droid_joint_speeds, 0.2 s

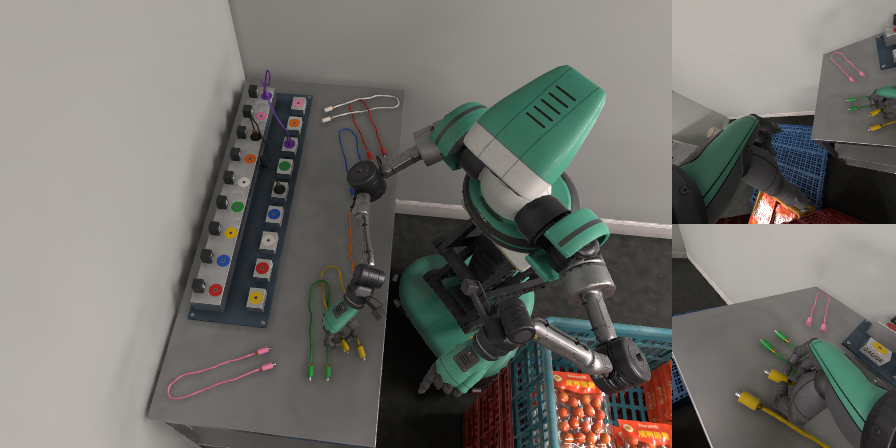R joints 76 17 -69 87 34 -73 80, 617 61 23, 5 34 -94, 99 -15 0, 2, tips 18 34 106, 19 57 109, 7 44 63, -10 41 56, -22 41 51. L joints 113 65 -61 101 81 -97 33, 519 310 316, 0 0 -100, -100 0 0, 72, tips 15 12 123, 16 -105 124, 6 -43 74, -10 -40 66, -22 -39 60. Torso joints 190. Base. Camera 846 467 1412, -25 -45 -86, -86 51 -2

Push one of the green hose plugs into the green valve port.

[0.02, -0.01, 0.07, -0.09, -0.21, -0.30, 0.42, 1.00, 0.000, 0.000, 0.000, 0.000, 0.000, 0.000, 0.000, 0.000, 0.000, -0.002, 0.005, -0.003, 0.000, 0.000, 0.000, 0.00, 0.00, 0.00, 0.00, 0.00, 0.00, 0.00, 0.25, 0.000, 0.000, 0.000, 0.000, 0.000, 0.000, 0.000, 0.000, 0.000, 0.000, 0.000, 0.000, 0.000, 0.000, 0.000, 0.000, 0.000, 0.000, 0.00]
